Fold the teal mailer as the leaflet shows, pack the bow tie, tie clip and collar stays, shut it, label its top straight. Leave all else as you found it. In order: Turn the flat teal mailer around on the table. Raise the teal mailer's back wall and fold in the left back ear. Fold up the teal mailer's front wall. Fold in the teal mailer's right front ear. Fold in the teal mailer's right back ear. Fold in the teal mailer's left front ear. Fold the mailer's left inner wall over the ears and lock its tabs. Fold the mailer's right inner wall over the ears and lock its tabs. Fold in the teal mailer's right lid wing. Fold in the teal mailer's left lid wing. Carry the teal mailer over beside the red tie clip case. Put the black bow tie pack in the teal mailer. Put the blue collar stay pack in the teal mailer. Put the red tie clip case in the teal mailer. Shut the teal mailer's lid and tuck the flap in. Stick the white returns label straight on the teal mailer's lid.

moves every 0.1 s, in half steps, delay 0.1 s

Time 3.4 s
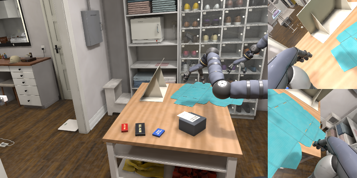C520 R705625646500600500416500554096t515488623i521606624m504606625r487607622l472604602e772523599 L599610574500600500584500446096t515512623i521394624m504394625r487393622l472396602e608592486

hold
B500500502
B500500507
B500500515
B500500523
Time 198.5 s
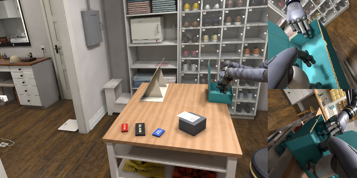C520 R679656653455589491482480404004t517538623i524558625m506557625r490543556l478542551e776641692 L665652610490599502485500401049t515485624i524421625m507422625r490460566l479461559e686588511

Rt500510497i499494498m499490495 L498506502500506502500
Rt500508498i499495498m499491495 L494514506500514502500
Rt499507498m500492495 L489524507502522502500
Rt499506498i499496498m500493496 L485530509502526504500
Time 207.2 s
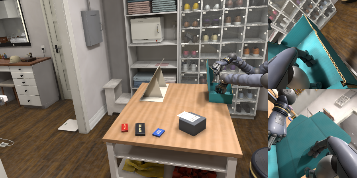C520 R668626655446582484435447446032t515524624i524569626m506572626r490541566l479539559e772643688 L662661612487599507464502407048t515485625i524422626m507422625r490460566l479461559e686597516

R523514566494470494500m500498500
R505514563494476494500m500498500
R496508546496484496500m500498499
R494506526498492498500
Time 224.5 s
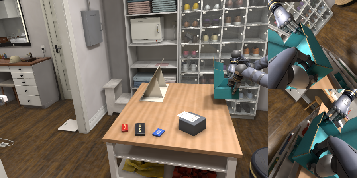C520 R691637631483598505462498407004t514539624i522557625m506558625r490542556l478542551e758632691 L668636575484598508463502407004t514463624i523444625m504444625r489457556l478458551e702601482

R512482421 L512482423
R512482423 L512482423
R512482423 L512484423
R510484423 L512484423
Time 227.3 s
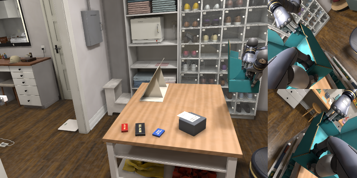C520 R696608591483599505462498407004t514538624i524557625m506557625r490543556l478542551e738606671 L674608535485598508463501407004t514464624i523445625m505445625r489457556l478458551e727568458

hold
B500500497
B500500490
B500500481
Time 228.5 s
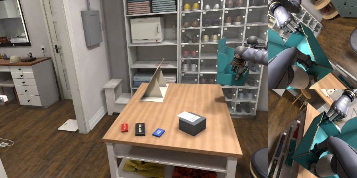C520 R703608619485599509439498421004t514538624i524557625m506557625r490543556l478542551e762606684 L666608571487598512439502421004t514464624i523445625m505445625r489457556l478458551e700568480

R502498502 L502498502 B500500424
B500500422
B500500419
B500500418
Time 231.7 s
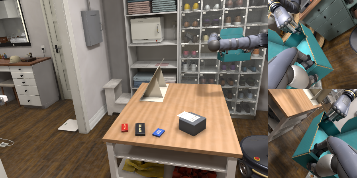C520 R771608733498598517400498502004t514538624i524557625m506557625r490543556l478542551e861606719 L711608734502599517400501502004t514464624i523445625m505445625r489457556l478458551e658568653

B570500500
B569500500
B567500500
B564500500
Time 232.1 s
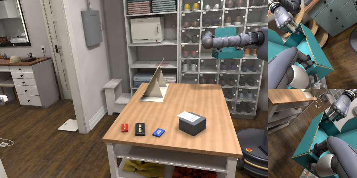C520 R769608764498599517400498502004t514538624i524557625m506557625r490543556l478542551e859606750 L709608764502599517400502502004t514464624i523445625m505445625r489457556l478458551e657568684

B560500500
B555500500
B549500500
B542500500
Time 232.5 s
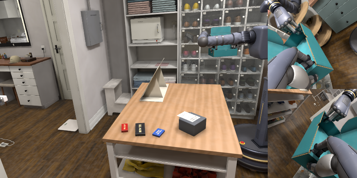C520 R768608789498599517400498502004t514538624i524557625m506557625r490543556l478542551e858606776 L708608790502599517400502502004t514464624i523445625m505445625r489457556l478458551e655568710

B535500500
B527500500
B519500500
B510500500
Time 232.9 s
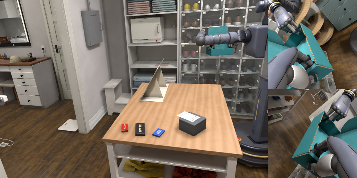C520 R767608804498599517400498502004t514538624i524557625m506557625r490543556l478542551e857606792 L707608804502599517400502502004t514464624i523445625m505445625r489457556l478458551e655568726

B504500502
B505500507
B510500516
Ri498487494m500487493 L500502504 B516500525
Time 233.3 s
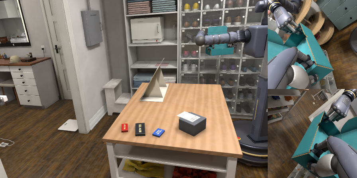C520 R766608805498598517400498501004t514538624i524557625m506557625r490543556l478542551e856606796 L706607805502598517400501501004t514464624i523445625m505445625r489457556l478458551e654568728

L498504506 B523501534
B529501542
B533502548
R498500500t502526488i497488495 L498500500 B537502554
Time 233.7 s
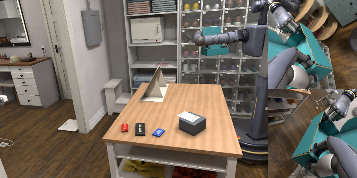C520 R754608813496598517401498490004t515538624i525557625m507557625r490543556l478542551e846606811 L694608806500599517401501490004t514464624i523445625m505445625r489457556l478458551e652568724

B542502561
R498500500 Lt502475489i499510496m500516490 B546503566
B549503572
B552504575
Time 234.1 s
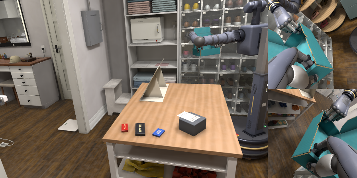C520 R731608821493598516404498471004t515539624i524557625m507557625r490543556l478542551e823606836 L674608803496599517404501471004t515464624i523445625m507445625r489457556l478458551e648568715

L498500498 B554504578
Lt500474489m496515491 B555504580
B555504580
B556505581
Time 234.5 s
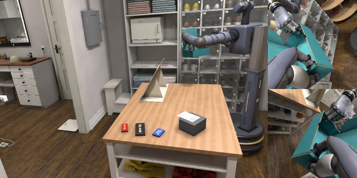C520 R701608826489599514414498449004t515539624i524557625m507557625r490543556l478542551e787606862 L649608795493599515414501449004t516464624i524445625m509445624r489457556l478458551e645568703

B556505581
R498500498 B554504578
B552504574
B550504572
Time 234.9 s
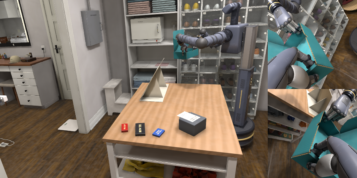C520 R669608824487599511429498430004t515539624i524557625m507557625r490543556l478542551e744606880 L627608781489599513429502429004t516464624i524445625m509445624r489457556l478458551e646568691

Lt501474489i498509497 B547504568
B543503562
B539503555
B535503549
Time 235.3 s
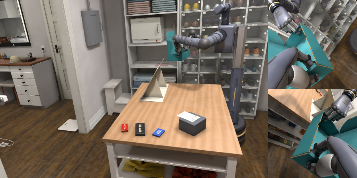C520 R644608816485599508445498417004t515539624i524557625m507557625r490543556l478542551e704606886 L611608765487599511445502416004t516464624i524445625m509445624r489457556l478458551e649568680

R504498500 B530502542
B524502533
L502498502 B519502526
Lt501474489m496516490 B513501518
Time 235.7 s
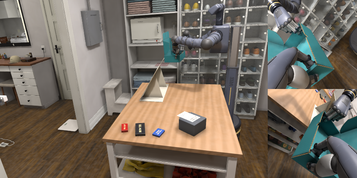C520 R630608808484599506456498410004t515539624i524557625m507557625r490543556l478542551e679606885 L604608754486599509456502410004t516464624i524445625m509445624r489457556l478458551e651568674

R504498502 L502498502 B507501509
hold
L504496502
hold
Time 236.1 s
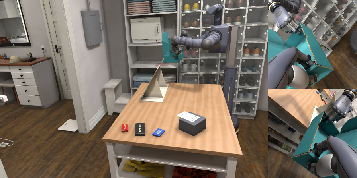C520 R627608807484599505458498409004t515539624i524557625m507557625r490543556l478542551e672606885 L602608753485599509458502409004t514464624i524445625m504445625r489457556l478458551e651568673

Lt503474489m501515491
Rt503526488
hold
hold
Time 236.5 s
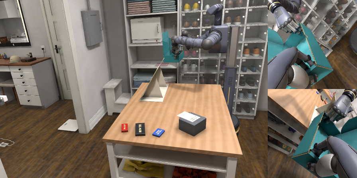C520 R627608807484598505458498409004t515539624i524557625m507557625r490543556l478542551e672606885 L602608752485599509458502409004t513464624i524445625m501446624r489457556l478458551e652568673

hold
B501500500
B505500500
B511500501
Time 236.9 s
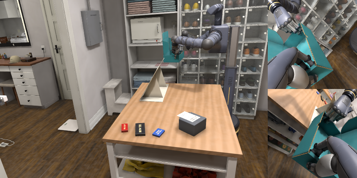C520 R627608807483598505458498409004t515539624i524557625m507557625r490543556l478542551e672606885 L602608752485599508458501409004t513464624i524445625m501446624r489457556l478458551e652568673

B517500500
B522500498
B528500497
B534499498
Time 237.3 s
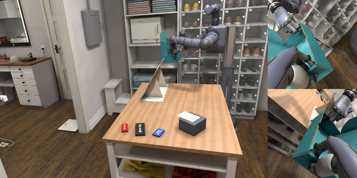C520 R619608808483598505460498408004t515539624i524557625m507557625r490543556l478542551e664606886 L595608753485599508460501408004t513464624i524445625m501446624r489457556l478458551e647568674

B540499498
B544499500
B549499503
B553499504
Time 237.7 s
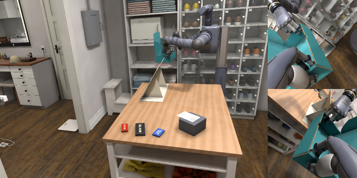C520 R602608813483598505460498408004t515539624i524557625m507557625r490543556l478542551e647606891 L579608758485599508460501408004t513464624i524445625m501446624r489457556l478458551e632568679

B557499505
Lt504474489i498510495m504516490 B561499507
B564500508
B567500510
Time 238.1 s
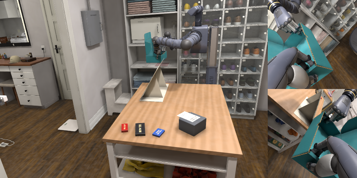C520 R578608819483598505462498408004t515539624i524557625m507557625r490543556l478542551e623606898 L555608764485599508462501407004t514464624i524445625m503445624r489457556l478458551e611568686

Li498510496m501515491 B569500509
B571500509
B572500510
B573500510
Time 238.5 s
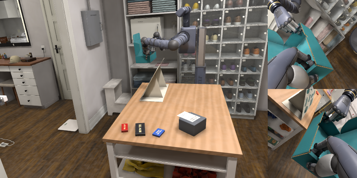C520 R548608825483598504465498407004t515539624i524557625m507557625r490543556l478542551e592606906 L527608769485599507465501406004t514464624i524445625m504445624r489457556l478458551e586568693

B574500511
B574500511
B573500511
B572500510
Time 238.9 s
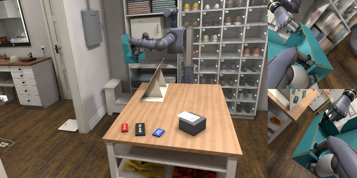C520 R517608831483598504467498406004t515539624i524557625m507557625r490543556l478542551e558606913 L498608775484599507467501405004t514464624i524445625m504445624r489457556l478458551e558568700

B570500510
B568501510
B566501510
B563500508
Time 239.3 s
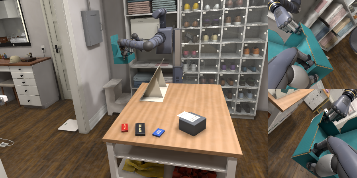C520 R487608836483599503470498405004t515539624i524557625m507557625r490543556l478542551e526606918 L470608778484599506470501404004t514464624i524445625m504445624r489457556l478458551e532568705

B559500506
B555500508
B551500508
B547500506
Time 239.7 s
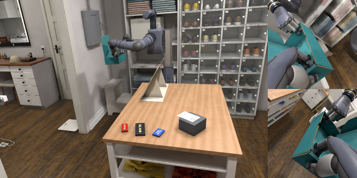C520 R462608839483599503472498404004t515539624i524557625m507557625r490543556l478542551e498606922 L446608781484599506472501404004t514464624i524445625m504445624r489457556l478458551e509568710

B542500506
B537500505
B532500504
B526500504
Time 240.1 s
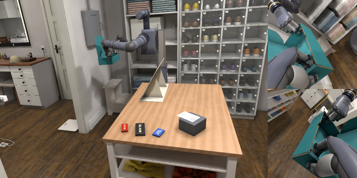C520 R445608841483599502474498404004t515539624i524557625m507557625r490543556l478542551e479606925 L429608783484599506474502404004t514464624i524445625m504445624r489457556l478458551e493568713

B520500503
B514500502
B509500501
Rt503525488m498486492 B504500501
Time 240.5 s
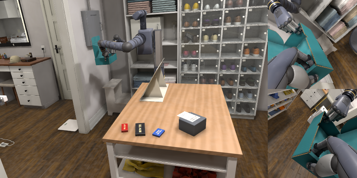C520 R437608841483599502474498403004t515539624i524557625m507557625r490543556l478542551e469606926 L422608783484599506475502403004t514464624i524445625m504445624r489457556l478458551e485568714

B504500505
B510500514
B517500524
Rt504526489m500487494 B523501533
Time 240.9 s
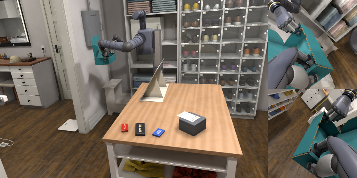C520 R435608839482598502477498403004t515538624i524557625m505557625r490543556l478542551e464606925 L422607781483598505477501403004t514464624i524445625m504445624r489457556l478458551e485568713

L494504498 B529501542
R498500498 B535502550
L502500498 B540502557
R500500498m499486492 B545503562
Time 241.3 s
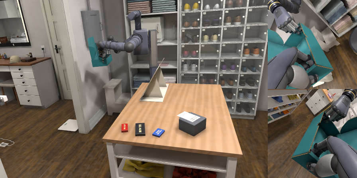C520 R423608826483598499491498400004t515538624i524557625m507557625r490543556l478542551e443606917 L417608767483599503491501400004t514464624i524445625m504445624r489457556l478458551e489568709

L498500498 B549503567
B552504572
B554504576
Lt502474489i497511496 B556504578
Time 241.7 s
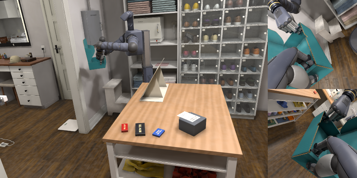C520 R407608803483598496512498401004t516538624i524557625m508557625r490543556l478542551e409606897 L415608744483599499512501401004t514464624i524445625m504445624r489457556l478458551e497568703

B557504579
L502500498 B558505581
R500500498 B557505581
L502500498 B556505578
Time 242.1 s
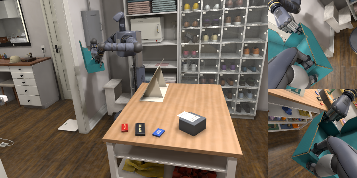C520 R396608773485599492536498407004t516538624i524557625m508557625r490543556l478542551e375606864 L418608717484599495536501407004t514464624i523445625m504445624r489457556l478458551e508568698

B554504574
B552504570
B548504566
B544503562
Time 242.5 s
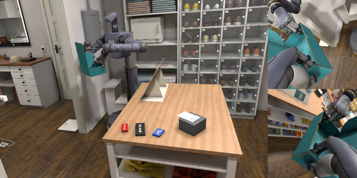C520 R392608743487599489556498417004t516538624i524557625m508557625r490543556l478542551e351606827 L427608694485599492556502417004t514464624i523445625m504445624r489457556l478458551e519568696

B539503554
L502498502 B535502547
R502498504i497489496m497486492 B529502539
L498498504 B523502531
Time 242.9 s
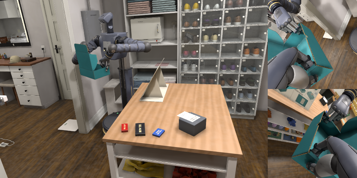C520 R394608722489599487569498427004t516538624i524557625m508557625r490543556l478542551e339606796 L436608679487599490569502427004t514464624i523445625m504445624r489457556l478458551e527568696

R500498504 B517501523
B510501514
R500498504 L498498504 B504501507
Ri498488495m499487493 B504501503
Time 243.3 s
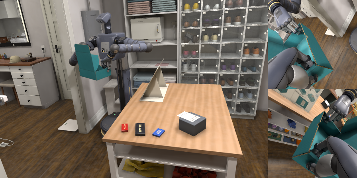C520 R395608714490599486573498432004t515538624i523557625m506557625r490543556l478542551e335606782 L439608673487599489573502432004t514464624i523445625m504445624r489457556l478458551e530568696

B510501502
B518501501
R496502494 B527501498
L496502494 B534501494
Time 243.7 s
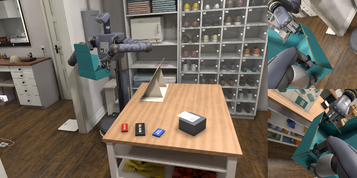C520 R393608710490598486574498433004t515538624i524557625m505557625r490543556l478542551e333606777 L438608670487598488574501433004t514464624i523445625m504445624r489457556l478458551e529568694

B540500493
B546500492
B552500493
B557500493
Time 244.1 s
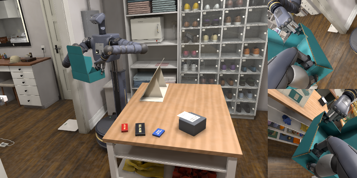C520 R382608695490598486574498433004t515538624i524557625m505557625r490543556l478542551e322606764 L426607655487598488574501433004t514464624i523445625m504445624r489457556l478458551e518568680

B562499493
B566499493
B568499494
B570499496
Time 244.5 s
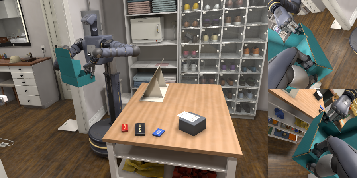C520 R364608674490598486573498432004t515538624i524557625m505557625r490543556l478542551e306606743 L408608633487599488574502432004t514464624i523445625m504445624r489457556l478458551e501568659

B571498496
B571498497
B571499499
Rt503526488 B570499501
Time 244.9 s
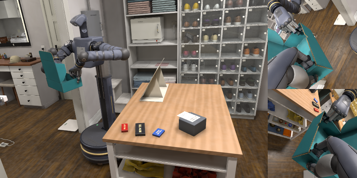C520 R343608650490598486573498431004t515538624i524557625m505557625r490543556l478542551e286606721 L387608609487599489573502431004t514464624i523445625m504445624r489457556l478458551e480568634

B567499500
B564499500
B560499501
B556499501
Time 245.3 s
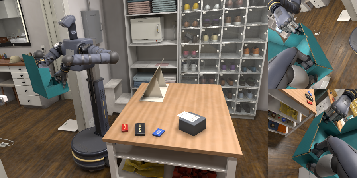C520 R325608628490599486573498431004t514538624i524557625m505557625r490543556l478542551e268606698 L368608587487599489573502431004t514464624i523445625m504445624r489457556l478458551e462568611

B550499501
B545499501
B538499502
B531499502
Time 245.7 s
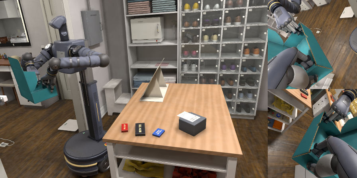C520 R311608611490599486572498431004t514538624i524557625m505557625r490543556l478542551e253606681 L354608570487599489572502431004t514464624i523445625m504445624r489457556l478458551e447568593

B524499502
B516499502
B508499502
Li498512495m501516491
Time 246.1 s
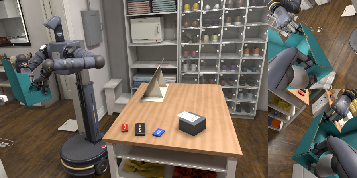C520 R305608604490599486573498431004t514538624i524557625m505557625r490543556l478542551e246606672 L349608563487599489573502431004t514464624i523445625m504445624r489457556l478458551e440568585

L504498504
hold
Lm500515491
hold
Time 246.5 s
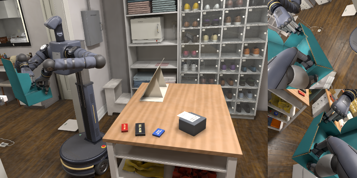C520 R306608604490598486573498432004t514538624i524557625m505557625r490543556l478542551e246606671 L350608563487599489573502432004t514464624i523445625m505445624r489457556l478458551e441568585

hold
Lm501516490
hold
hold
